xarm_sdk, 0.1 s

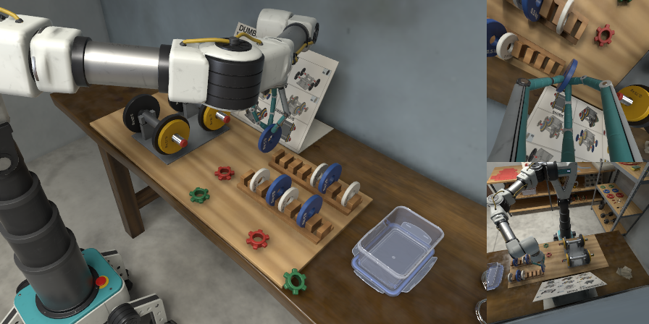R 615 -297 138, 0 0 -100, 1 100 0, 5, tips 0 -15 199, 5 4 197, -5 4 198. Base. Camera -70 -881 797, 53 53 -66, 71 -71 0
arm.set_servo_cartesian([614.7, -297.4, 138.4, -179.9, 0.2, 179.5])
arm.set_gripper_position(25)
arm.move_thumb(0.0, -14.8, 199.1)
arm.move_index(4.7, 3.6, 197.3)
arm.move_middle(-4.8, 3.6, 197.5)
base.move(0.0, 0.0, 0.0)

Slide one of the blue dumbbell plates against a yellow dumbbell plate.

arm.set_servo_cartesian([594.4, -231.8, 138.0, -179.9, 0.0, 179.5])
arm.set_gripper_position(58)
arm.move_thumb(0.0, 8.2, 190.1)
arm.move_index(-4.3, -13.4, 190.3)
arm.move_middle(5.2, -14.3, 189.5)
